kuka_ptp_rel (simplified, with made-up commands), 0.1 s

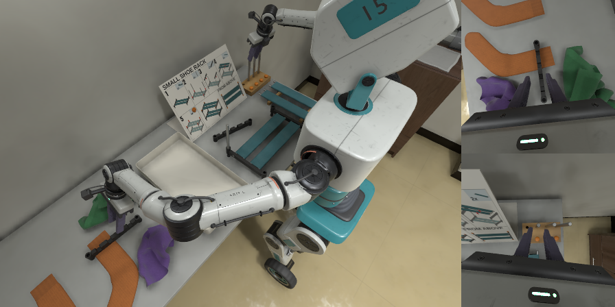R joints 102 41 -104 64 -91 72 -145, 664 -349 193, 33 -7 -94, -19 -98 0, 30. L joints 100 63 -119 66 -102 73 -87, 506 633 98, 4 41 -91, 100 -8 0, 42. Torso joints 370. Base. Camera -21 598 960, 39 -43 -81, -76 -65 -2

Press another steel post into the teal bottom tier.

; hold
